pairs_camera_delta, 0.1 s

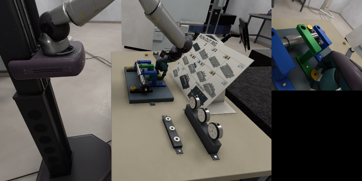R 145 -90 911, -4 84 54, -54 -47 70, 15, tips 15 27 125, 15 69 125, 7 44 77, -10 41 68, -21 39 62. Base. Camera 1331, 4 -84 -55

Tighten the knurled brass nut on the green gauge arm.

position x=+0 y=+0 z=+0 grip=+4 thumb thumb_x=-8 thumb_y=-2 thumb_z=-1 index index_x=+8 index_y=+1 index_z=-1 middle middle_x=+0 middle_y=+0 middle_z=+0 ring ring_x=+0 ring_y=+0 ring_z=-1 little little_x=+0 little_y=+0 little_z=+0 | base forward=+0 left=+0 turn_left=+0.0
